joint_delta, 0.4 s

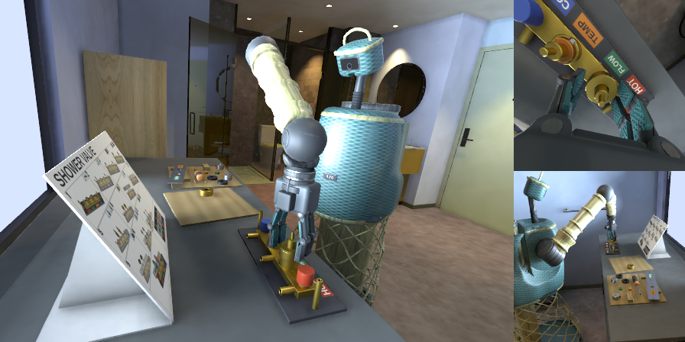R joints 129 -2 46 86 -39 -60 56, 748 162 74, 0 0 -100, 1 100 0, 56. Torso joints 497. Base. Camera 1194 411 364, -75 -61 -25, -65 76 9

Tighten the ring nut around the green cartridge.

R441549592500385440033499 B500500500
